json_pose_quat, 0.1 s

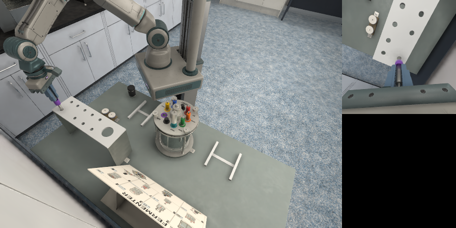R 595 168 287, 0 0 -100, 42 91 0, 11. Base. Camera 343 852 840, -26 -58 -77, -93 38 3
{"arm": {"position": [0.595, 0.168, 0.287], "rotation": [0.000, 0.214, 0.977, 0.000], "gripper": 0.011}, "base": [0.000, 0.000, 0.000]}

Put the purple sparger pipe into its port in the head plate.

{"arm": {"position": [0.595, 0.168, 0.333], "gripper": 0.000}}
